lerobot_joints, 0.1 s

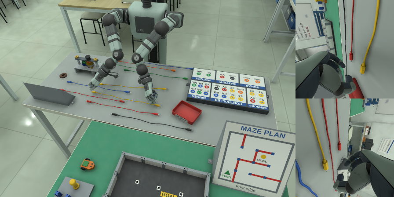R joints 113 -9 24 70 61 3 -26, 638 -217 54, -2 -70 -72, 100 -4 0, 14, tips 14 21 90, 14 58 92, 5 36 62, -9 33 55. L joints 109 -4 32 65 63 11 -37, 655 218 50, 2 70 -72, -100 3 0, 14, tips 14 -21 90, 14 -58 92, 5 -37 63, -9 -34 56. Torso joints 644. Base. Camera 1430 440 925, -65 -23 -73, -28 96 -5
{"right_j1.pos": 113.2, "right_j2.pos": -8.9, "right_j3.pos": 24.2, "right_j4.pos": 69.6, "right_j5.pos": 61.0, "right_j6.pos": 3.1, "right_j7.pos": -26.1, "right_grip.pos": 17, "right_thumb_x.pos": 14.0, "right_thumb_y.pos": 20.7, "right_thumb_z.pos": 90.1, "right_index_x.pos": 14.2, "right_index_y.pos": 58.4, "right_index_z.pos": 91.6, "right_middle_x.pos": 4.8, "right_middle_y.pos": 36.5, "right_middle_z.pos": 62.4, "right_ring_x.pos": -8.6, "right_ring_y.pos": 33.4, "right_ring_z.pos": 55.1, "left_j1.pos": 109.5, "left_j2.pos": -3.7, "left_j3.pos": 32.4, "left_j4.pos": 64.8, "left_j5.pos": 62.9, "left_j6.pos": 10.5, "left_j7.pos": -36.5, "left_grip.pos": 17, "left_thumb_x.pos": 14.0, "left_thumb_y.pos": -20.7, "left_thumb_z.pos": 90.1, "left_index_x.pos": 14.2, "left_index_y.pos": -58.4, "left_index_z.pos": 91.6, "left_middle_x.pos": 5.1, "left_middle_y.pos": -36.5, "left_middle_z.pos": 62.8, "left_ring_x.pos": -8.6, "left_ring_y.pos": -33.5, "left_ring_z.pos": 55.8, "t1.pos": 644.3, "forward.pos": 0.0, "left.pos": 0.0, "turn_left.pos": 0.0}

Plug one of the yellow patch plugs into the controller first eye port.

{"right_j1.pos": 112.5, "right_j2.pos": -9.1, "right_j3.pos": 24.1, "right_j4.pos": 69.5, "right_j5.pos": 60.9, "right_j6.pos": 3.6, "right_j7.pos": -25.6, "right_grip.pos": 17, "right_thumb_x.pos": 14.0, "right_thumb_y.pos": 20.4, "right_thumb_z.pos": 90.5, "right_index_x.pos": 14.2, "right_index_y.pos": 58.4, "right_index_z.pos": 91.5, "right_middle_x.pos": 5.0, "right_middle_y.pos": 36.5, "right_middle_z.pos": 62.7, "right_ring_x.pos": -8.6, "right_ring_y.pos": 33.4, "right_ring_z.pos": 55.0, "left_j1.pos": 109.0, "left_j2.pos": -3.8, "left_j3.pos": 32.2, "left_j4.pos": 65.0, "left_j5.pos": 62.7, "left_j6.pos": 11.1, "left_j7.pos": -35.9, "left_grip.pos": 17, "left_thumb_x.pos": 14.0, "left_thumb_y.pos": -20.4, "left_thumb_z.pos": 90.5, "left_index_x.pos": 14.2, "left_index_y.pos": -58.4, "left_index_z.pos": 91.5, "left_middle_x.pos": 5.1, "left_middle_y.pos": -36.5, "left_middle_z.pos": 62.9, "left_ring_x.pos": -8.6, "left_ring_y.pos": -33.5, "left_ring_z.pos": 56.0, "t1.pos": 644.3, "forward.pos": -0.1, "left.pos": 0.0, "turn_left.pos": 0.0}
